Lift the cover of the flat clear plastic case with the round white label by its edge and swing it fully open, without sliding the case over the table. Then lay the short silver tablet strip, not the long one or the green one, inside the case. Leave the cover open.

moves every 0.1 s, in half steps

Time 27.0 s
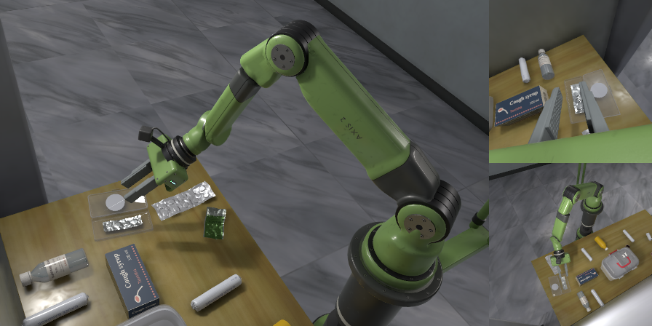C544 R461691412427564477470500595031

R500500500
hold
hold
hold
hold
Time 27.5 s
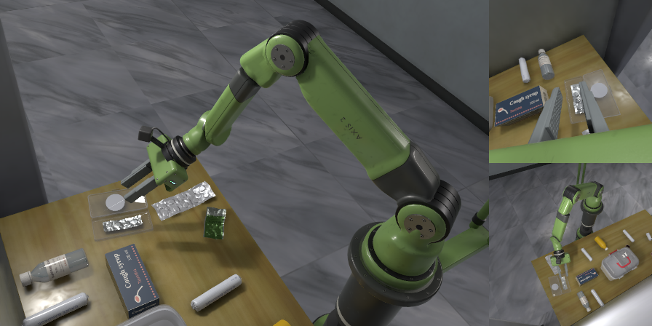C544 R461691412427564477470500595031

done
